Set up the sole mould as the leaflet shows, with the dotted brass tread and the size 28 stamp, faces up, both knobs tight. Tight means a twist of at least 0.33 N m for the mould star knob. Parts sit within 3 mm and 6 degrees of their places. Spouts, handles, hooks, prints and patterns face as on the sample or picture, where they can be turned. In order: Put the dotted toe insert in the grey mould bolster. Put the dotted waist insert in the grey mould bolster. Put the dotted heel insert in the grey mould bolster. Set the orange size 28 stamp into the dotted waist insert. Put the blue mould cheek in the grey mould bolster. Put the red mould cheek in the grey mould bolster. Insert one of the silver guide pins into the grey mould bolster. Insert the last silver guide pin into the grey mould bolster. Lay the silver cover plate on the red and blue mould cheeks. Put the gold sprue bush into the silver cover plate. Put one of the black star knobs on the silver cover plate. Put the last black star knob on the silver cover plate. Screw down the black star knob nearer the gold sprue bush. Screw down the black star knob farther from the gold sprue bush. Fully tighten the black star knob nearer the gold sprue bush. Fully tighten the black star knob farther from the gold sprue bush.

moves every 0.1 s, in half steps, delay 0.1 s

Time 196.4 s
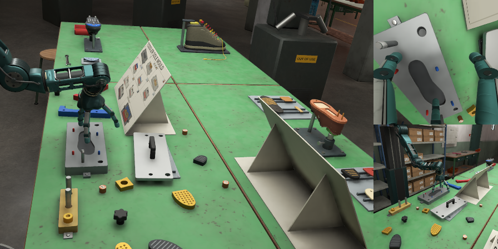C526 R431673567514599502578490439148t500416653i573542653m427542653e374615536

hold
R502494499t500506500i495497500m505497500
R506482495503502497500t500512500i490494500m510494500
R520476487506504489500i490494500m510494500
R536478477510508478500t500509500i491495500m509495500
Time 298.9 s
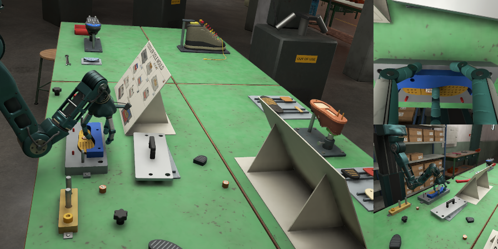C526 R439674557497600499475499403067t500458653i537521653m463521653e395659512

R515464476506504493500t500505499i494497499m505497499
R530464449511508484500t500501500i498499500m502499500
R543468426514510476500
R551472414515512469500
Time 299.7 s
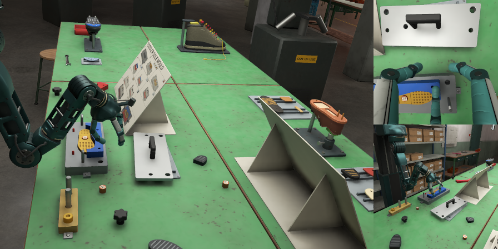C526 R456661531530595513466523409063t500460653i534520653m466520653e393662501

R542480409502514464500
R538480409497514464500
R531480407495514465500
R526480407493516466500
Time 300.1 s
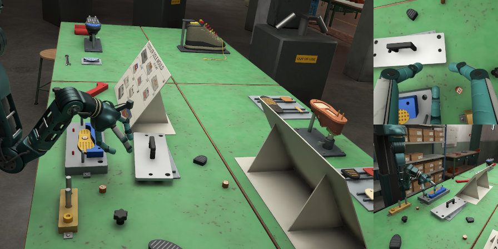C526 R465656511555583509465533412063t500460653i534520653m466520653e385663495

R519482406492518467500
R514484404488518468500
R511488403485518472500
R512494405485518476500
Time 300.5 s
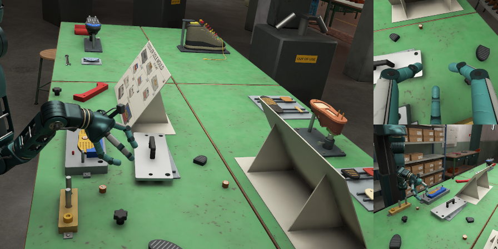C526 R470652490573568496463536415063t500460653i534520653m466520653e377664493

R510498425488514483500
R508502450491508491500
R505502478494504496500
hold
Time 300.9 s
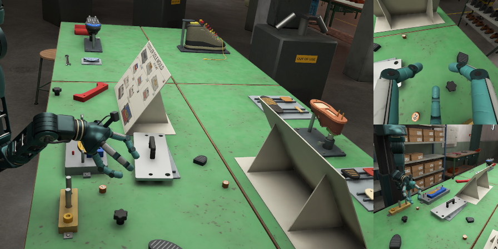C526 R472651475580559485459534415063t500460653i534520653m466520653e374665493

R500500500
hold
hold
B500500503
B500500510
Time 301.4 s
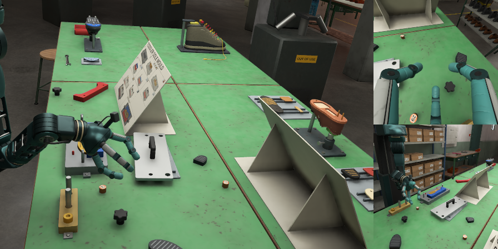C526 R472651475580559485459533415063t500460653i534520653m466520653e374665493

B500500518
B500500525
R501500502 B500500531
R501500502 B500500538
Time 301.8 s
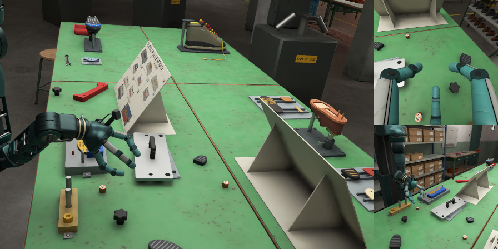C526 R473651481580559488463533413063t500460653i534520653m466520653e374665495

B500500544
B500500550
R499498503 B500500556
B500500561
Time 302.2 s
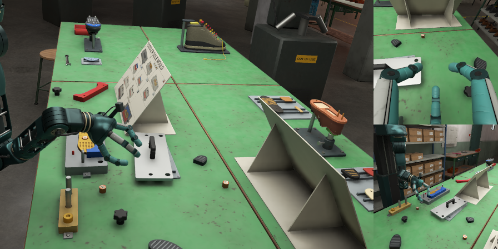C526 R473651497581559499474533409063t500460653i534520653m466520653e373665497

B500500566
B500500570
B500500574
B500500577
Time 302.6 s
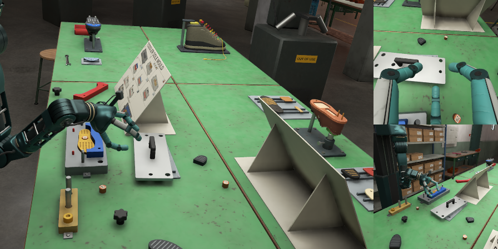C526 R470651521580559514492533406063t500460653i534520653m466520653e371665502

B500500580
B500500583
B500500585
B500500586
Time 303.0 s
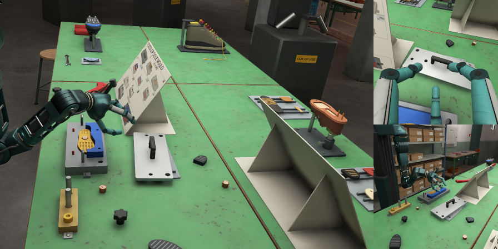C526 R460651548574559533514533407063t500460653i534520653m466520653e368665506

B500500586
B500500586
R498500501 B500500585
B500500584
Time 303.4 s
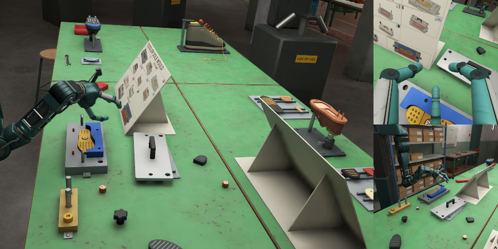C526 R442651574564559550538533414063t500460653i534520653m466520653e364665511

R500500500 B500500582
B500500580
B500500577
B500500573
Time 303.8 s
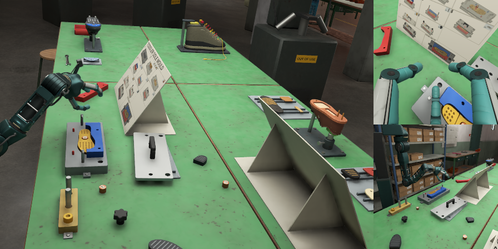C526 R419651594549559564558533425063t500460653i534520653m466520653e359665513

B500500569
B500500564
B500500560
B500500554
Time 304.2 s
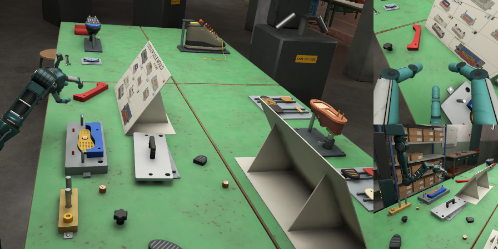C526 R396651606535559573572533439063t500460653i534520653m466520653e354665515

R502500499 B500500548
B500500542
B500500536
B500500529
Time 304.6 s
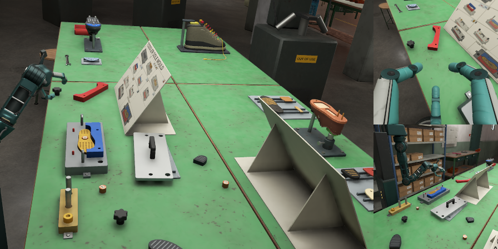C526 R379651611524559577580533450063t500460653i534520653m466520653e351665515

B500500522
B500500515
R502500499 B500500508
B503500502
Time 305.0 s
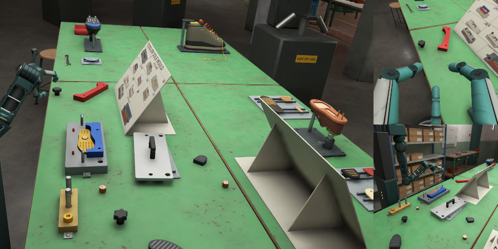C526 R370651613518559579583533456063t500460653i534520653m466520653e349665515

B512500500
B525500499
B538500500
B549500500
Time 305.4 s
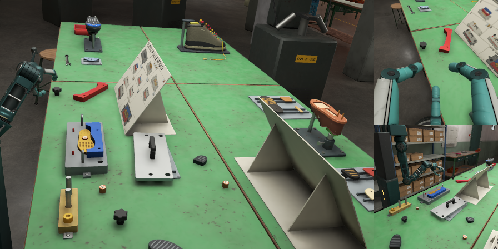C526 R369651617518558579584534457063t500460653i534520653m466520653e348665520

B557500500
R500502504 B562500500
B564500500
B563500500
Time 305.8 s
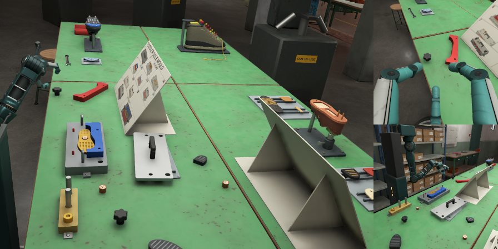C526 R365651641518559579584533456063t500460653i534520653m466520653e344665543

B559500500
B552500501
B543500501
B532500500
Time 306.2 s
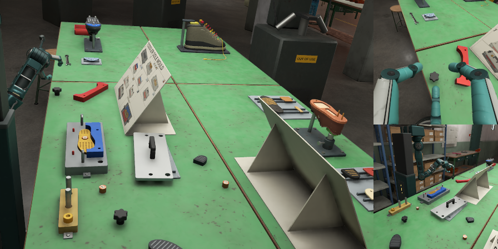C526 R360652669518559579584533456063t500460653i534520653m466520653e339665572

B520500500
hold
hold
hold
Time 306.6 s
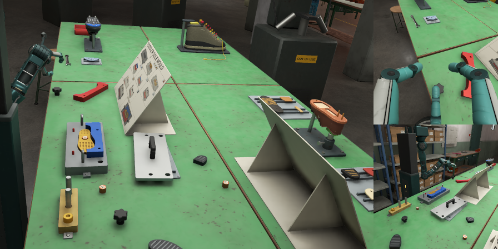C526 R359652676518559579584533456063t500460653i534520653m466520653e338665577

hold
hold
hold
hold
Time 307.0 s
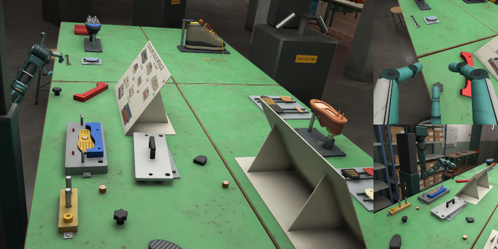C526 R359651675518558579584533457063t500460653i534520653m466520653e338665577

hold
R514502502501502497500
R531508510501504493500
R552518523497504488500
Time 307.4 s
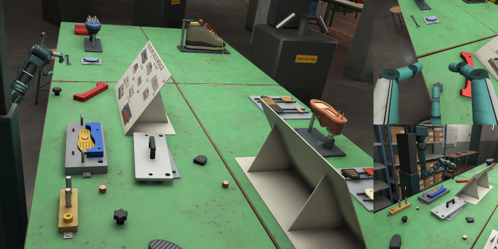C526 R361652676519558579584532456063t500460653i534520653m466520653e339665578

R569530533489504485500
R576538538479502487500
R575540536471500489500
R568536529466498493500
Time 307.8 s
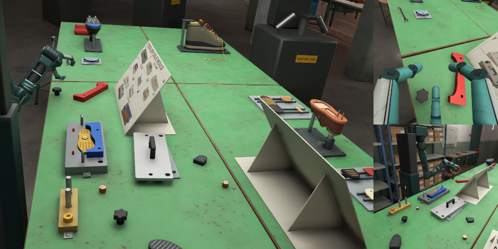C526 R373657682526562574585522452063t500460653i534520653m466520653e344664585

R560530521463496497500
R552524514461496502500
R548520509462496504500
R544516506464494507500
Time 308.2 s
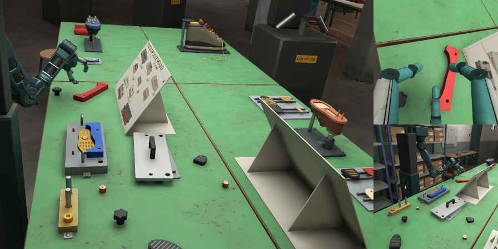C526 R387665686526578556587506451063t500460653i534520653m466520653e355658601

R542514505463494510500
R541512504463494510500
R538512503466492511500
R538512503466492513500
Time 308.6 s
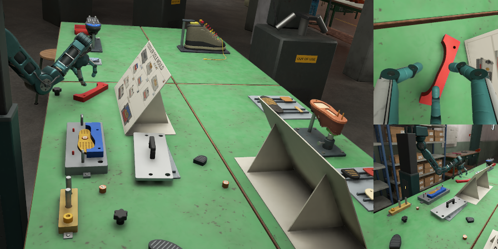C526 R396669687519592534589499454063t500460653i534520653m466520653e366648614

R538514501467492515500
R538516501468492517500
R536520502471492518500
R525520502479494512500
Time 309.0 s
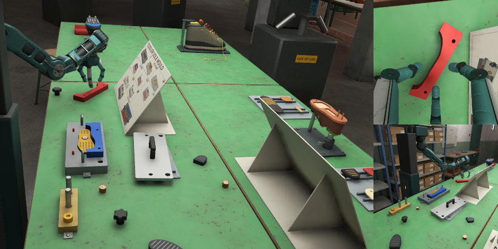C526 R404672686507599511592498461063t500460653i534520653m466520653e377634624

R513520499488496508500
R504514498
hold
hold
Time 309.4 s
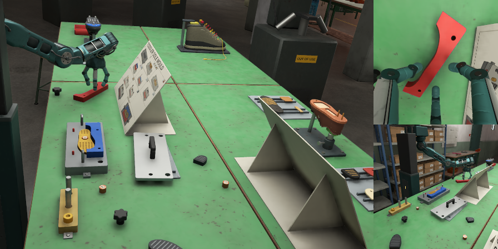C526 R407676686500600500593500464063t500460653i534520653m466520653e382625629

R498508501
R498518501
R500526500500502500500
R500528500
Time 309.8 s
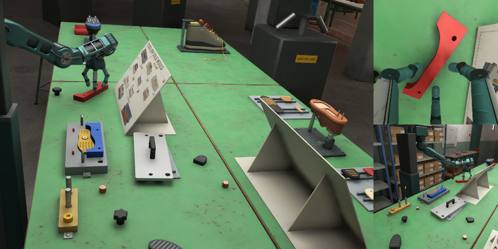C526 R407677686500600500593500464063t500460653i534520653m466520653e382625629

R500524500
R500520500
hold
hold
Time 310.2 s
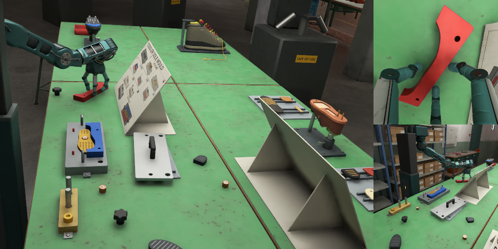C526 R407683686500600500593500463063t500460653i534520653m466520653e382626629

hold
Rt500507500i495497500m505497500
Rt500512500i490494500m510494500
Rt500513500i489494500m511494500
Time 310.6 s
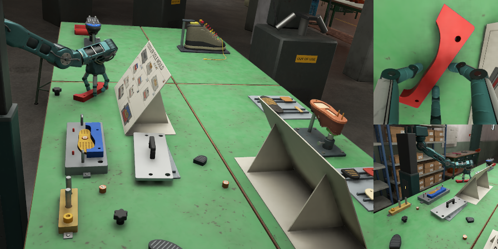C526 R407683686500600500593500463058t500463653i532519653m467519653e382626629

Rt500513500i489494500m511494500
Rt500503499i496498499m503498499
Rt500510495i488493494m512493494
Rt500518490i478487487m522487487
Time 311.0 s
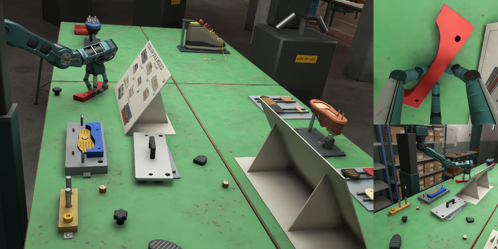C526 R407683686500600500593500463040t500471654i525514653m475515653e382626629

Rt500523489i474485485m526485485
Rt500524489i479488488m521488488
Rt500526489i484490491m516490491
Ri486490492m514490493
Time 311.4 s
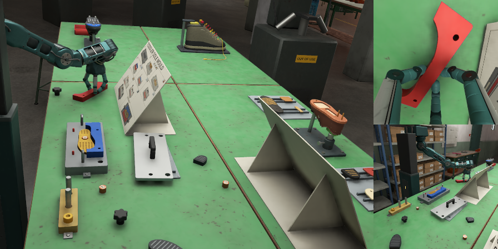C526 R407683686500600500593500463028t500469653i516509649m484509649e382626629

Ri486490492m513490493
Ri487489492m513489492
R498494501t500527488i487488492m512489492
R498488501i488488492m512488492
R497474497501504497500i488487492m511487492
R493460494505510496500t500528488i489487492m511487492
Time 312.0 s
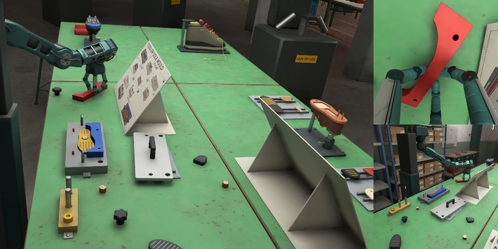C526 R407683686500600500593500463028t500469653i516509649m484509649e381626629

R488450488511518495500i489486492m510486493
R482440480513524494500i490486492m510486493
R479438477515528495500i490485492m509486492
R477438478515530495500t500528487i491485492m509485492
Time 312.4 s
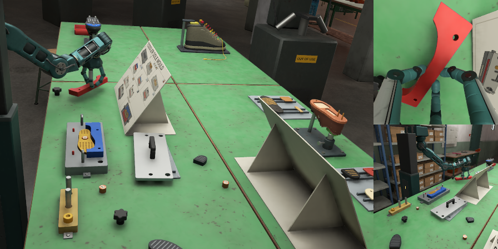C526 R404673684505600506586499450028t500469653i516509649m484509649e377635624

R476442476516532497500i491485493m508485493
R475444474518532496500i492485493m508485493
R475448468520532495500t500529487i493485493m507485493
R474450461521530497500i493485493m507485493
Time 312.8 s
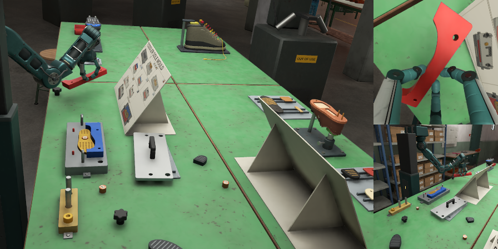C526 R399662679511598516572504431028t500469653i516509649m484509649e372644616

R472454451521528497500i494484494m506484494
R470458443523526496500i494484494m506484494
R470468439519524498500i495484494m505484494
R473476440515520500500t500529486i495484494m505484494
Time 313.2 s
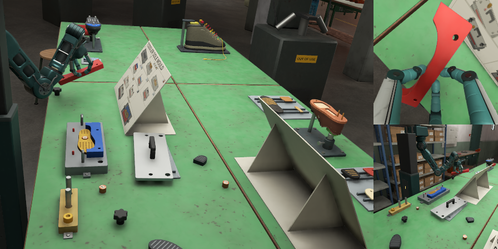C526 R393654667518594529555515418028t500469653i516509649m484509649e364653605

R480484450509516500500i496484494m504484494
R487490466505510502500i496484494m504484494
R494494483i496484494m504484494
R499496492501502502500i496484494m504484494
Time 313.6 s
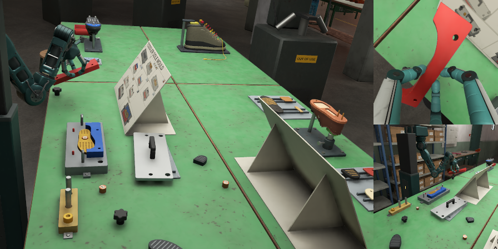C526 R390652659520593531548519414028t500469653i516509649m484509649e361656600

Ri496484494m504484494
Ri496484494m504484495
Ri496484494m504484495
Ri496484495m504484495
Rt500530486i496484495m504484495
Ri496484495m504484495e493492494
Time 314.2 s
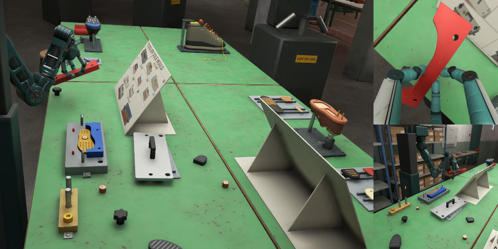C526 R390653659520593531548519414028t500469653i516509649m484509649e361657599

Ri496484495m504484495e488486488
Ri496484495m504484495e485484485
R497496497i496484494m504484495e484482483
Rt500530485i496484494m504484495e480478480
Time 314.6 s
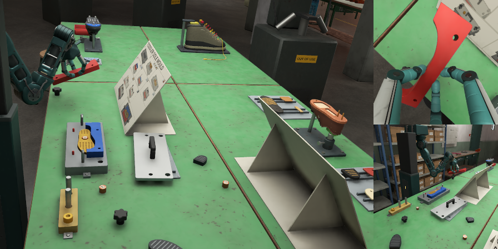C526 R390653659520593531548518414029t500469653i516509649m484509649e358653596

R499496498i496484494m504484495e479474479
Ri496484494m504484495e479472479
Ri496484494m504484495e479470479
Ri496484495m504484495e479468479
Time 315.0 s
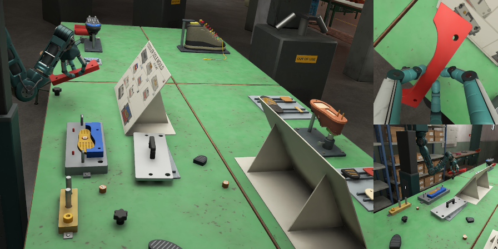C526 R390653659520593531548519414028t500469653i516509649m484509649e355649593

Ri496484495m504484495e479466479
Ri496484495m504484495e480464480
Ri496484495m504484495e480464480
Ri496484495m504484495e483464481
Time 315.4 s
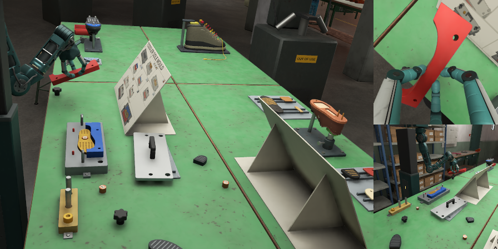C526 R390653659520593531548518414029t500469653i516509649m484509649e350642588

Ri496484495m504484495e485466485
R498492496i496484494m504484495e487470486
Ri496484494m504484495e489474490
Ri496484494m504484495e492478493
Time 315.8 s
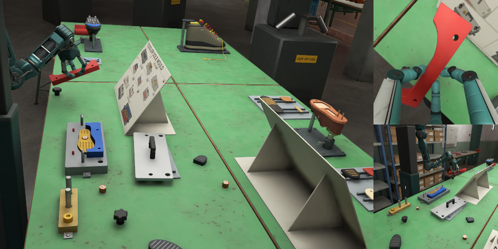C526 R390653659520593531548518414029t500469653i516509649m484509649e347635585

R497492499i496484495m504484495
Ri496484495m504484495e497490497
Ri496484495m504484495
Ri496484495m504484495
